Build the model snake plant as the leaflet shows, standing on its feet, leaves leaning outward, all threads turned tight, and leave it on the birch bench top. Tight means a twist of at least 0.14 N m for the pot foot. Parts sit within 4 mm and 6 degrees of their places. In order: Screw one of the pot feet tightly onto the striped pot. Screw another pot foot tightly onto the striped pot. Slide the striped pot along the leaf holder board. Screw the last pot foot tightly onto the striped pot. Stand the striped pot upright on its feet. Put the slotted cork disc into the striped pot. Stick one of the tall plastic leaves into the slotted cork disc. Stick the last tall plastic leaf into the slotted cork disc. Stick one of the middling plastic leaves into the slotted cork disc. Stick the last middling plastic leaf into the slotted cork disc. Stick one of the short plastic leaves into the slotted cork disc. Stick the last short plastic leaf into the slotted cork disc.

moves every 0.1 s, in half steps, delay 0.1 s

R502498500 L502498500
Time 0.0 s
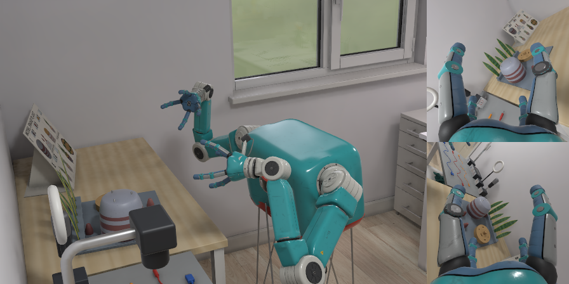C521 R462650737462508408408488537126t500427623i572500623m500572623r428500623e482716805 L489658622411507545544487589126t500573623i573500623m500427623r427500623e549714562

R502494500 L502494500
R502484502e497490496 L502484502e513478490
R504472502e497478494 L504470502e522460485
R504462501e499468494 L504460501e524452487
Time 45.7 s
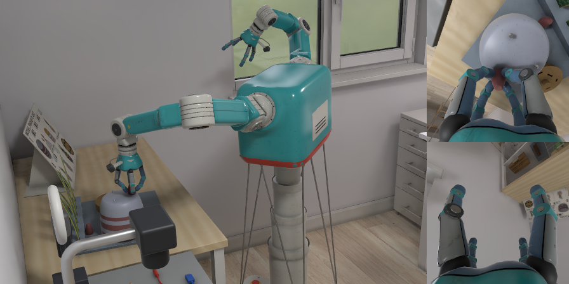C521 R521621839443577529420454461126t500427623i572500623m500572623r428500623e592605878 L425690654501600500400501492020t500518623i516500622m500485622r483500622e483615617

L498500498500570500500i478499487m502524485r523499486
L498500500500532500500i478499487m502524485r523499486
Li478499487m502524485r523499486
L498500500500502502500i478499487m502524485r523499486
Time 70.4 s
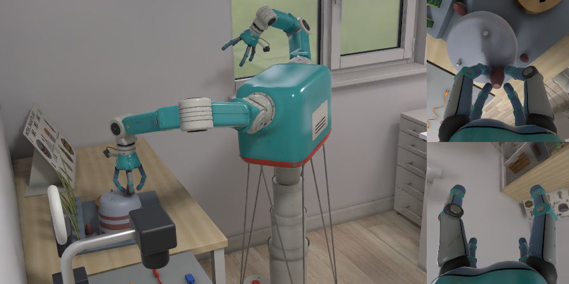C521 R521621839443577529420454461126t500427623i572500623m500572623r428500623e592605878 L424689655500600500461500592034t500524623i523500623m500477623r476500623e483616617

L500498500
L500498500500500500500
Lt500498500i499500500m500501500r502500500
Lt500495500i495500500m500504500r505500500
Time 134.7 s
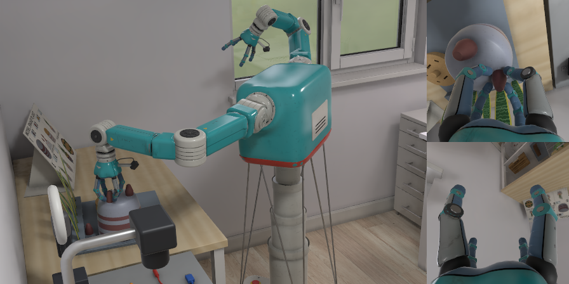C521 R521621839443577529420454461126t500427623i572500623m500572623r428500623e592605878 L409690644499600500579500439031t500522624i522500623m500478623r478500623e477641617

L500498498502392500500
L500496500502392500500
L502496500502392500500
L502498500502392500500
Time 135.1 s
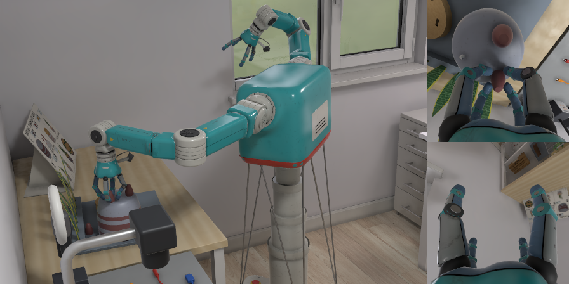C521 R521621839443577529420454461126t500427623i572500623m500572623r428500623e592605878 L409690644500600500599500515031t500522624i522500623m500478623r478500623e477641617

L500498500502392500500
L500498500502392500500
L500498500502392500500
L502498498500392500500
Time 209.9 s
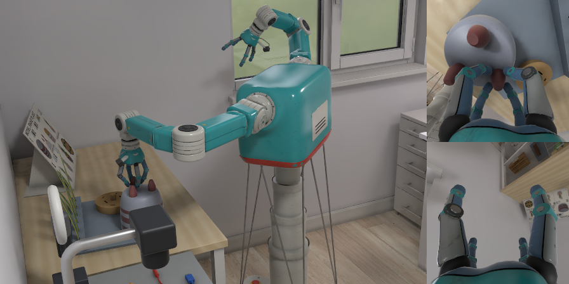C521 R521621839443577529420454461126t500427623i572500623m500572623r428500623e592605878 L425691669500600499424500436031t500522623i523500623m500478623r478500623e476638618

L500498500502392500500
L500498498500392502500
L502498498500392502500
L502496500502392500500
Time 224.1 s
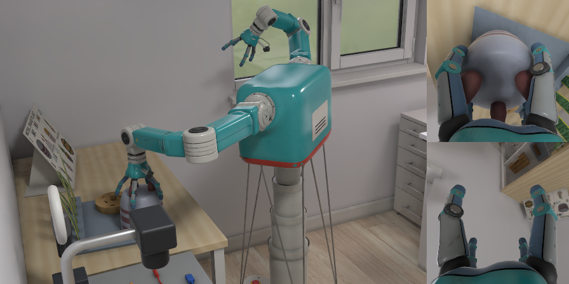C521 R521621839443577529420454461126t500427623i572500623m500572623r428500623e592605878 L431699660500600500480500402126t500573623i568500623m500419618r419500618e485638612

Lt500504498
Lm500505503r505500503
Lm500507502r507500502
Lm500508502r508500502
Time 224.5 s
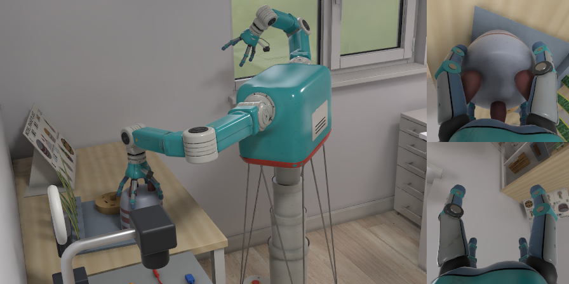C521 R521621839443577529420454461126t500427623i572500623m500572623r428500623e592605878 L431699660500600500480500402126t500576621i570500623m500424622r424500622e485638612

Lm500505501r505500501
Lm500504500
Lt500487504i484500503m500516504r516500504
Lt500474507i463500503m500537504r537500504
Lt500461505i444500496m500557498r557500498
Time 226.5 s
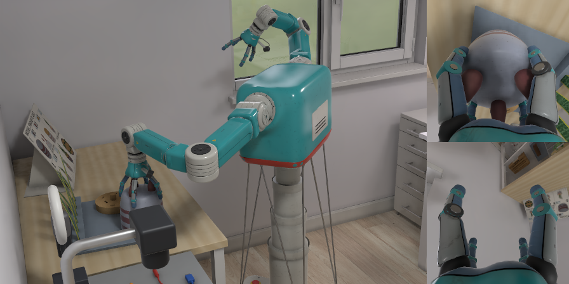C521 R521621840443577529420454461126t500427623i572500623m500572623r428500623e592605878 L430699660500600500480500402122t500567625i566500624m500432624r432500624e485651613

Li440499492m500561494r562499494
L501500496
L500486498i440499492r562499494
L500470498i440499492r562499494
L503448510504500501500i440499492r562499494
L506434529506500501500i440499492r561499494e488458502
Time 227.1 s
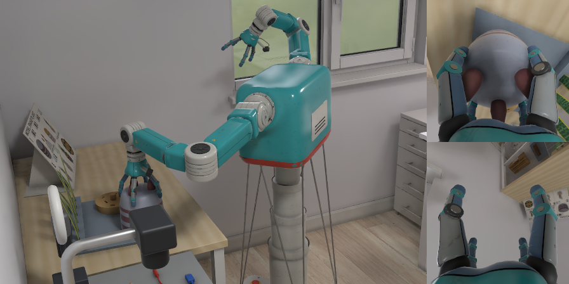C521 R521621839443577529420455461126t500427623i572500623m500572623r428500623e592605878 L431695660501600501480501402121t500567625i566500624m500433624r432500624e484650613

L509436556512500498500i440499492r561498494e476462511
L512454578521500495500i440498492r561498494e472492517
L516468593525500493500i440498492r561498494
L518472597525500493500t500464502i440498492r562498494
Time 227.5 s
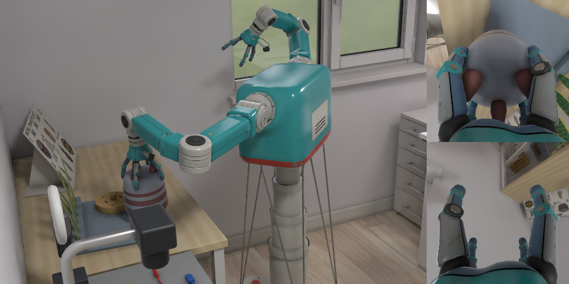C521 R521621839443577529420455461126t500427623i572500623m500572623r428500623e592606878 L433686677505599514480515403121t500567625i566500624m500433624r432500624e478647616

L516470595525500493500i440498492r561498494
L518472595525500493500i440498492r561498494
L518472595525500493500i440498492r561498494
L518470595525502493500i440498492m500560494r561498494
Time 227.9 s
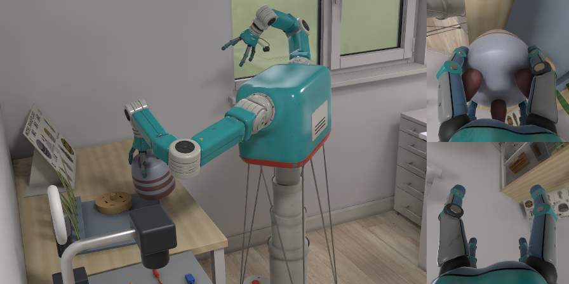C521 R521621839443577529420455461126t500427623i572500623m500572623r428500623e592606878 L437682698510595531482532407121t500568625i566500624m500433624r432500624e470653624

L517472591525502493500i440498492r562498494
L515474587523500493500i440498492r562498494
L514476578521500493500i440498492r562498494
L513476570519500494500i440498492r562498494
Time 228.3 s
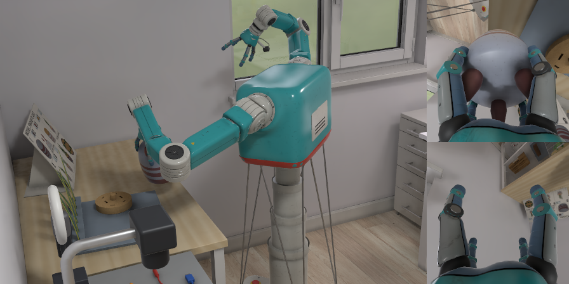C521 R521621839443577529420455461126t500427623i572500623m500572623r428500623e592606878 L440678718515588546484548414121t500568625i566500624m500433624r432500624e462660634

L510478560519500496500i440498492r562498494
L510482548515500496500i440498492r562498494
L506486529510500497500i440498492r562498494
L505488511i440498492r562498494
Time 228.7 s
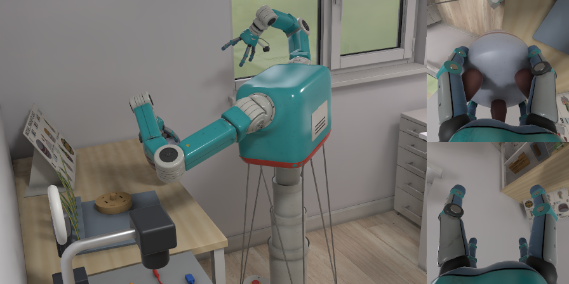C521 R521621839443577529420455461126t500427623i572500623m500572623r428500623e592606878 L442675729518583554485556419121t500568625i566500624m500433624r432500624e459663641

Li440498492r562498494
Lt500464502i440498492r562498494
Li440498492r562498494
Li440498492r562498494
Li440498492r562498494 B500500502
Li439498492r562498494 B501500510
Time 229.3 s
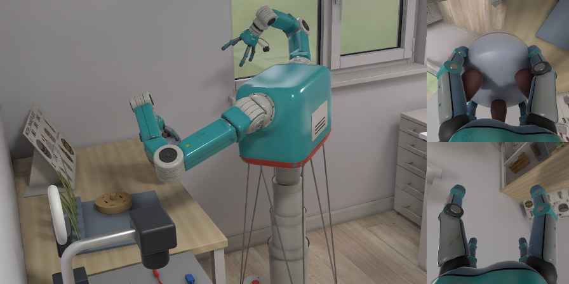C521 R521621839443577529420455461126t500427623i572500623m500572623r428500623e592606878 L442675729518582554485556419121t500568625i566500624m500433624r432500624e459663641

Li439498492r562498494 B503500525
R502498498 L501492496i439498492r562498494 B505501540
R500498498 Li440498492r562498494 B507502551
L501492496504498499500i439498492r562498494 B508503559
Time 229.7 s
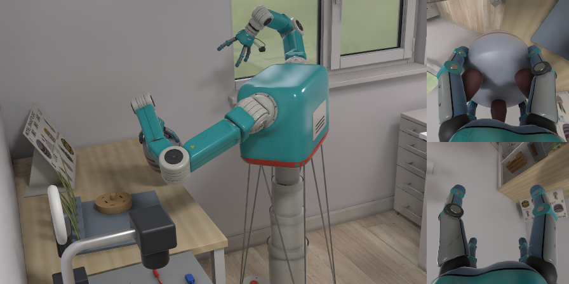C521 R512621837440577524423454455126t500427623i572500623m500572623r428500623e575606882 L442675720513582555492556418121t500568625i566500624m500433624r432500624e469663632

Li439498492r562498494 B509505565
R502496498 L502492498502500500500i439498492r562498494 B509507568
Li439498492r562498494 B509510564
L500492498i439498492r562498494 B509512559
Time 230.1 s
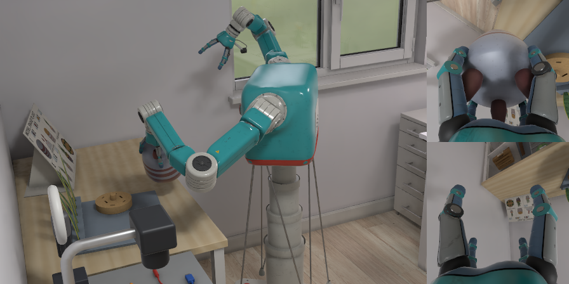C521 R488621827437577510435455439126t500427623i572500623m500572623r428500623e538606885 L446675698500582557511557419121t500568625i566500624m500433624r432500624e493663617

Li439498492r562498494 B509514550
Li439498492r562498494 B507516541
Li439498492r562498494 B505518529
L502490502t500465502i439498492r562498494 B502520519
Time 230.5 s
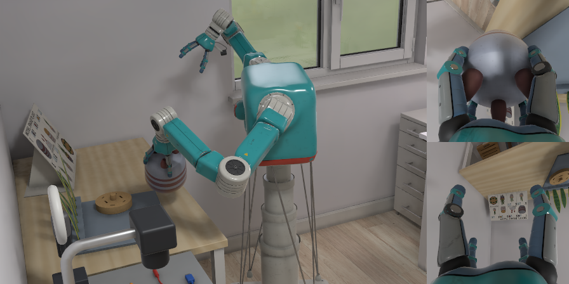C521 R470621815436577499447455429126t500427623i572500623m500572623r428500623e515606883 L452675681490582557525557422121t500568625i566500624m500433624r432500624e508663611

R504498502 Li439498492r562498494 B500521509
L504490502i439498491r562498493
Li439498491r562498493
Li439498491r562498493
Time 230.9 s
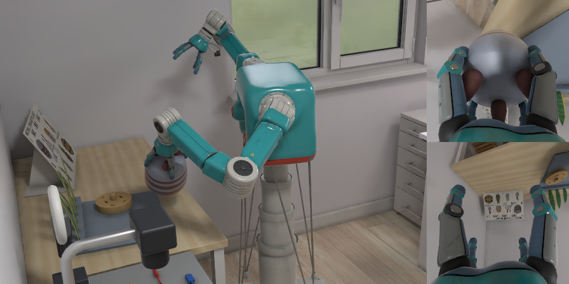C521 R466621813436577496450455426126t500427623i572500623m500572623r428500623e508606882 L452675678488582556528557423121t500568625i566500624m500433624r432500624e512663610

Li439498491r562498493
Li439498491r562498493
Li439498491m500559494r562498493
Li439498491r562498493
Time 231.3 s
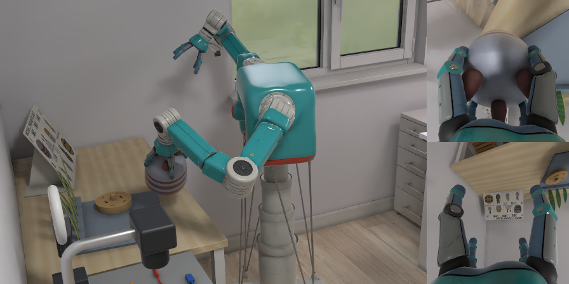C521 R465621813436577497450455427126t500427623i572500623m500572623r428500623e508606882 L452675678488582556528557423121t500568625i566500624m500433624r432500624e511663610

Li439498491r562498493
Li439498491r562498493
Li439498491r562498493
Rt500499500i501500500m500501500r499500500 Li439498491r562498493 B500500500
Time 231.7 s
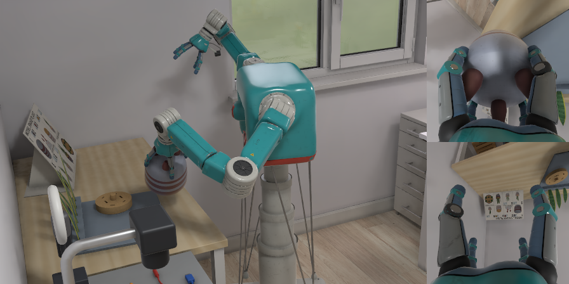C521 R466621813436577497450455427126t500427623i572500623m500572623r428500623e508606882 L452675678488582556528557423121t500568625i566500624m500433624r432500624e511663610

Rt500492496i508500496m500508496r492500496 Li439498491r563498493
Rt500481489i519500489m500519489r481500489 Li439498491r562498493
R504496499t500473481i527500481m500527481r473500481 L508490497i439498491r563498493
Rt500476480i525500479m500525479r475500479 L511488495i439498491r563498493
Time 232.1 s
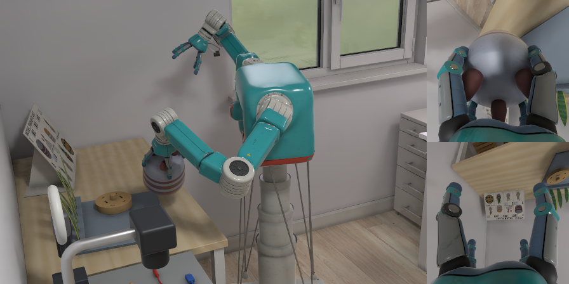C521 R465621813436577497449455427126t500414616i585500617m500585617r415500617e508606882 L451675678488582556527557423121t500568625i566500624m500433624r432500624e510663610

Li439498491r563498493
Li439498491r563498493
L502492500i439498491r563498493
Li439498491r563498493
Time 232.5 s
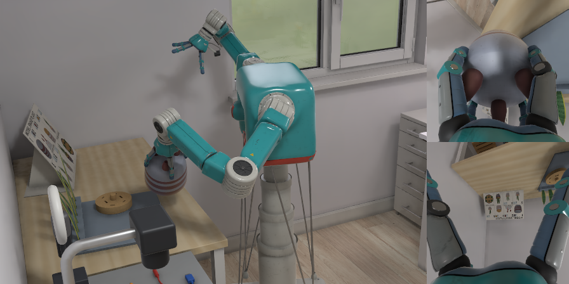C521 R465621812436577497450455427126t500396600i603500602m500603602r397500602e507606881 L452675677488582556528557423121t500568625i566500624m500433624r432500624e512663610

R506500501498500500500t500503503i497500503m500497503r503500503 L501490504i439498491r563498493
R501506494492498499500t500504504 L499490508506500501500i439498491r563498493
R496510485484496498500i498500502m500498502 L498488512512502502500i439498491r563498493
R495516475476492499500t500500499r499500499 L502486514514502502500i439498491r563498493
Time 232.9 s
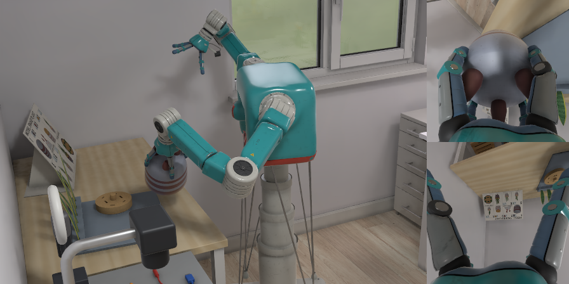C521 R465622811436577493450452428126t500400605i598500606m500598606r401500606e509607882 L452675679488581558528559424121t500568625i566500624m500433624r432500624e512664610

R494520469472490498500t500498498i503500497m500503497 L502484516516502502500i439498491r563498493
R490524466468490496500t500501500 L501484522518502500500i439498491r563498493
R489528462465490493500t500504503i507500493m500507493r499500499 L499484524522502501500i439498491r563498493
R489530460463490493500t500504502 L501484526524502503500i439498491r563498493
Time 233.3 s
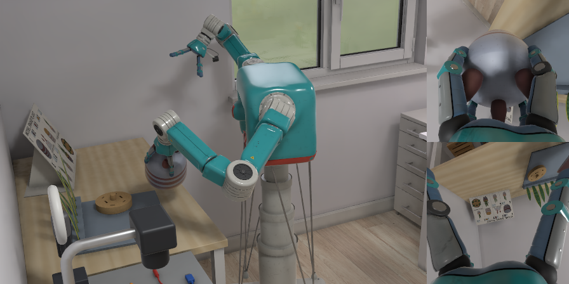C521 R463628804440574472453438437126t500400604i600500605m500600605r401500606e513611886 L452673683489573567526567431121t500568625i566500624m500433624r432500624e511668612

R489528460463488493500 L500482528526502503500i439498491r563498493
R489526462465488491500 L500482528526502501500i439498491r563498493
R489528462465488491500 L500482528526504501500i439498491r563498493
R487530460465488491500 L498482530526504503500i439498491r563498493
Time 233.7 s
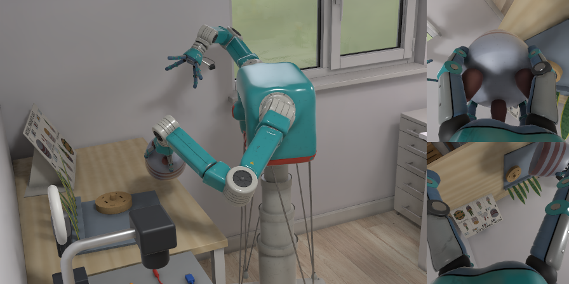C521 R460634794447567448454426452126t500404606i603500601m500603601r401500606e515615888 L451671690489560579525579444121t500568625i566500624m500433624r432500624e511675615

R489528460467486490500t500503503i497500503m500497503 L500482530526502503500t500465502i439498491r563498493
R489528460467486488500t500499500i501500499m500501499r496500496e478530501 L500482530526502501500i439498491r563498493
R487528460465486487500t500499499i498500502m500498502r501500500 L500484528526504501500i439498491r563498493
R487528460465486487500 L498484528526504501500i439498491r563498493
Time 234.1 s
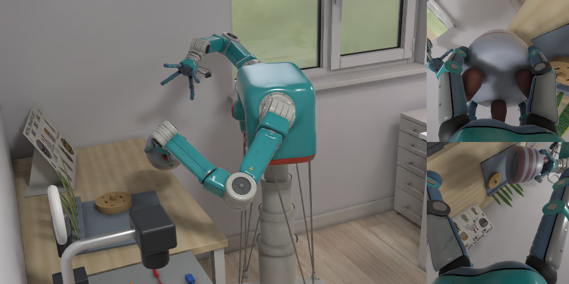C521 R457641785459555427451419467126t500404607i601500604m500601604r400500605e510622888 L451668697491545589523588458121t500568625i566500624m500433624r432500624e511681620

R487530462467486488500i497500503m500497503r501500500 L500484530526502501500i439498491r563498493
R487530462470486486500i497500503m500497503r497500497 L500484530526502503500i439498491r563498493
R489528460470484486500i498500502m500498502r495500495 L500484528526502503500i439498491r563498493
R487528458470482486500r496500496 L501484526524502501500i439498491r563498493
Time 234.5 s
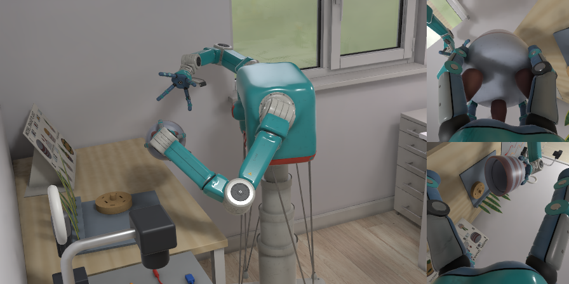C521 R453648776473538412445418481126t500404606i598500606m500598606r403500608e501637886 L450666703492528596521594474121t500568625i566500624m500433624r432500624e510688626

R487528460470482484500r498500498 L501484526522502501500i439498491r563498493
R487528462472482484500 L501486524522502501500i439498491r563498493
R489528462474484487500 L501486522520502503500i439498491r563498493
R490524464475484487500i502500498m500502498r501500500 L502488518518502502500i439498491m499558494r563498493
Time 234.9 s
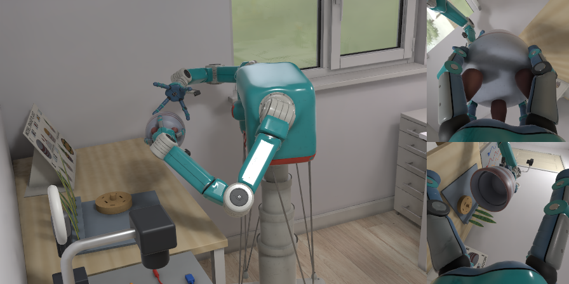C521 R450655766489520403438422491126t500404606i598500607m500598607r401500606e493661877 L450664709493514599520597488121t500568625i566500624m500433624r432500624e510693632

R492520469479484487500 L502488516516502502500t500465502i439498491m499558494r563498493
R493518475483488490500r500500499 L502488516514502502500i439498491m499558494r563498493
R493516479485490492500t500506504i493500506m500493506r501500500 L502488514514502502500i439498491m499558494r564498493
R496512483487490492500t500499500i500500499m500500499r492500491 L502490512512502502500i439498491m499558494r564498493
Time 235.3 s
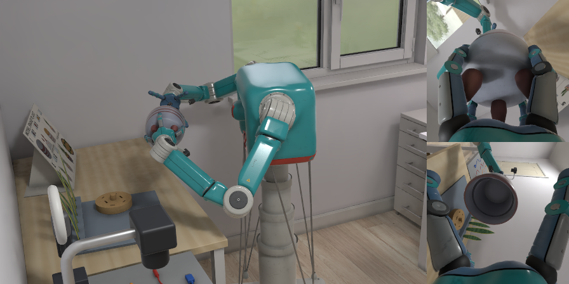C521 R448660760501505400432427496126t500404606i599500605m500599605r404500609e491676867 L449662713495504600519598497121t500568625i566500624m500433624r432500624e510697636

R498508486491494495500t500498499i499500501m500499501r494500495 L501492508510500499500i439498491m499558494r564498493
R501502492496498498500 L503492504i439498491m499558494r564498493
Rr499500499 L504492502504500501500i439498491m499558494r564498493
Rt500502502i495500504m500495504r502500502 Li439498491m499558494r564498493
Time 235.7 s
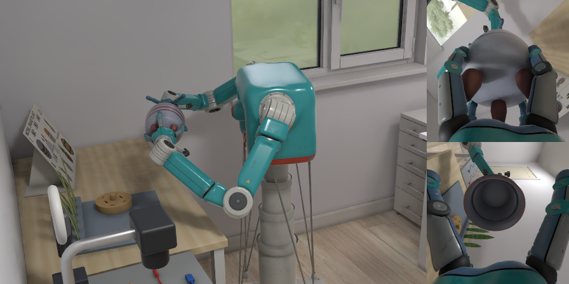C521 R448662757505500400429429497126t500403606i598500607m500598607r400500605e491680864 L449662714495500600520598501121t500568625i566500624m500433624r432500624e510698638

Rt500509506i486500510m500486510r511500509 Li439498491m499558494r564498493
Rt500500499i501500499m500501499r499500499 Li439498491m499558494r564498493
Rr498500498 Li439498491m499558494r564498493
Rt500495496r497500497 Li439498491m499558494r564498493
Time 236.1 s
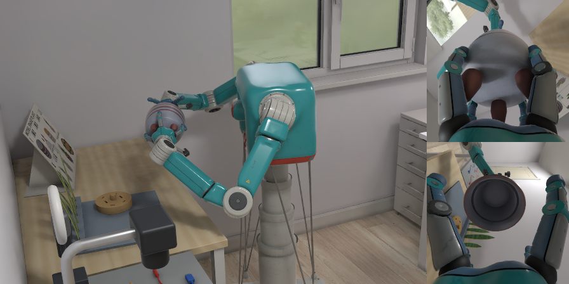C521 R448662757505500400429429497126t500407609i592500611m500592611r404500608e491680864 L449662714495500600520598501121t500568625i566500624m500433624r432500624e510698638

Li439498491m499558494r564498493
L506492501i439499491m499558494r564499493
Li439499491m499558494r564499493
R504496502 Li439499491m499558494r564499493
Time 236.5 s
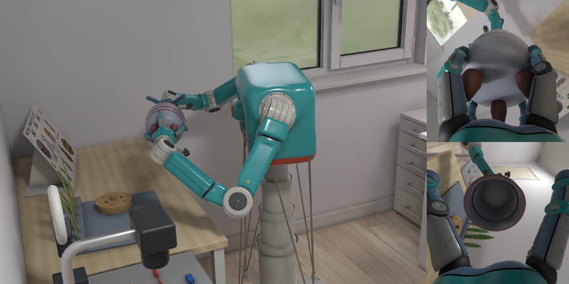C521 R448662757505500400429429497126t500404606i597500607m500597607r403500607e491680864 L449662714495500600520598501121t500568625i566500624m500433624r432500624e510698638

Li439499491m499558494r564499493
Li439499491m499558494r564499493
Rt500502501i499500500m500499500r502500501 Li439499491m499558494r564499493
R504500484t500503503i497500503m500497503r505500504e491496495 Li439499491m499558494r564499493
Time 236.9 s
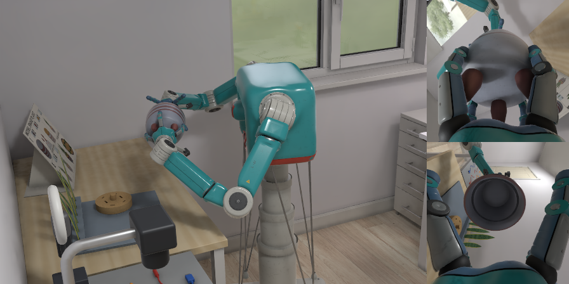C521 R448661757505500400429429497126t500404606i597500607m500597607r403500607e491680864 L449662714495500600520598501121t500568625i566500624m500433624r432500624e510698637

R503504462t500501501i499500500m500499500r501500501
R502504450500502500500t500505504i494500505m500494505r506500505
R504502450t500511508i483500511m500483511r517500511
R506500456t500501501i498500502m500498502r501500501 L504492501
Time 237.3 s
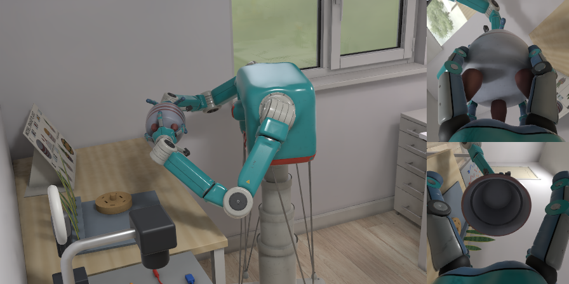C521 R448663749504500400429429497126t500408610i593500611m500593610r408500611e486680859 L449662714495500600520598501121t500568625i566500624m500433624r432500624e510698637

R503498460t500496498i504500497m500504497r495500496
R502498468t500494495i508500494m500508494
R505498476
R504498484
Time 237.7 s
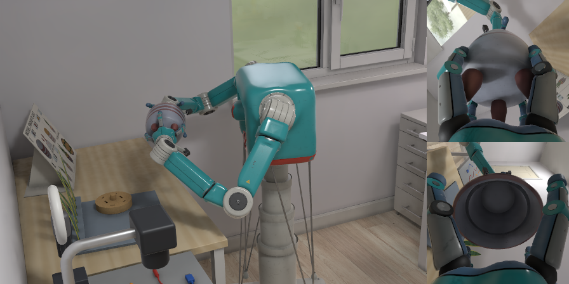C521 R448663741504500400429429497126t500407609i593500611m500593611r407500611e483680854 L449662714495500600520598501121t500568625i566500624m500433624r432500624e510698637

hold
hold
R504496502 Li438499491m499558494
Li438499491m499558494
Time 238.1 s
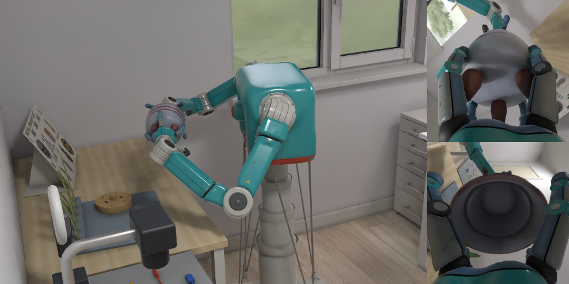C521 R448663740504500400429429497126t500406608i594500609m500594609r406500610e482680853 L449662714495500600520598501121t500568625i566500624m500433624r432500624e510698637

Li438499491m499558494
Rt500505505i495500503m500495503r504500503 Li438499491m499557494
Li438499491m499557494
Rt500505504r504500502 Lm499557495r564499493
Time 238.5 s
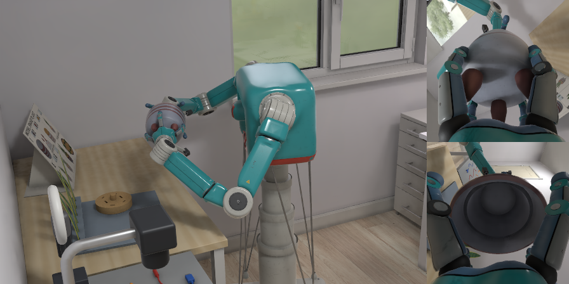C521 R448663740504500400429429497126t500408611i592500611m500592611r408500611e482680854 L449662714495500600520598501121t500568625i566500624m500433624r432500624e510698637

Rt500506505i496500503m500496503r503500502 Lm499557495
Rt500506505i495500504m500495504r503500502 Lm499557494
Rt500506504i495500503m500495503r505500503 Lt500466502m499557494
Rt500508504i494500504m500494504r507500504 Lm499557494
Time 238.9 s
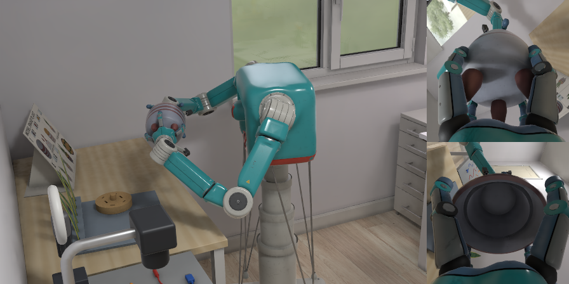C521 R448663740504500400429429497126t500416617i587500615m500587615r412500614e482680854 L449662714495500600520598501121t500568625i566500624m500433624r432500624e510698637

Rt500507504i494500504m500494504r506500504 Lm499557495
Rt500504502m500501500r504500503 Lm499557495
Rt500499500i498500501m500497502r501500501 Lm499557495
Rt500515506i475500509m500472510r524500509 Lm499557495
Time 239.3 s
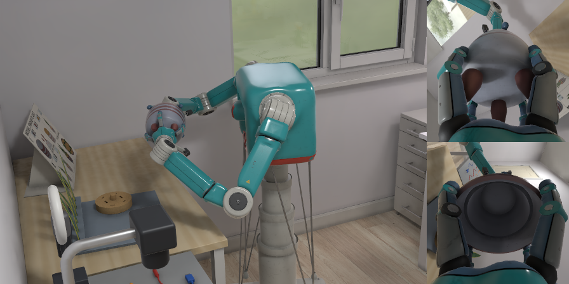C521 R448663740504500400430429497126t500420619i582500618m500585616r416500617e482680854 L449661714495500600520598501122t500568624i566500624m500433624r432500624e510698637

Rt500532507i451500508m500448510r549500509 Lm499557495
Rt500544506i436500503m500435504r563500504 Lm499557495
Rm500436504r562500504 Lm499557495
Rm500436503 Lm499557495
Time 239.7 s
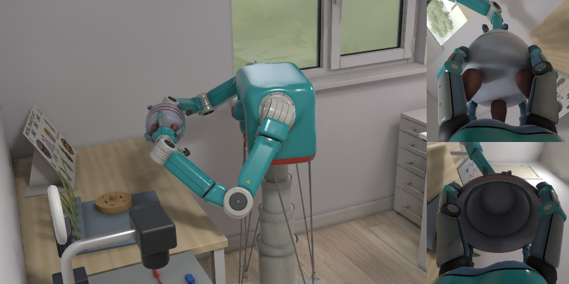C521 R448663740504500400430429498126t500424620i578500619m500581618r420500618e482680854 L449662714495500600520598501122t500568624i566500624m500433624r432500624e510698637

R504496499 Lm499557495
Lm499557495
L502496502500502502500t500477504i458500500m499538502r544500502
Lt500495501i490500502m500509502r510500502
